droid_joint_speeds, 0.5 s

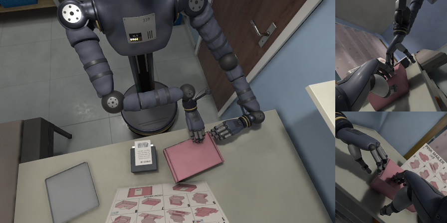R joints 60 -6 -93 83 13 -83 88, 501 166 896, 18 2 -98, 98 11 18, 88, tips 15 -4 125, 21 98 126, 3 99 125, -12 99 121, -27 95 107. L joints 32 34 -21 46 124 -92 -106, 532 251 891, 10 -73 -67, -6 67 -74, 25, tips 15 -27 124, 21 -67 125, 4 -67 125, -12 -67 121, -27 -69 109. Torso joints 760. Base. Camera 699 -70 1739, -37 14 -92, 27 96 4

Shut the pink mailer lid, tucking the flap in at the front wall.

[0.10, 0.01, 0.06, 0.10, 0.10, -0.10, -0.03, 0.09, 0.000, 0.000, 0.000, 0.000, 0.000, 0.000, 0.002, 0.003, 0.001, 0.000, 0.000, 0.000, 0.000, 0.000, 0.000, -0.01, 0.01, 0.00, 0.02, 0.00, 0.01, 0.01, 0.90, 0.000, 0.000, 0.000, 0.000, 0.000, 0.000, 0.000, 0.000, 0.000, 0.000, 0.000, 0.000, 0.000, 0.000, 0.000, -0.003, 0.000, 0.000, 0.000]
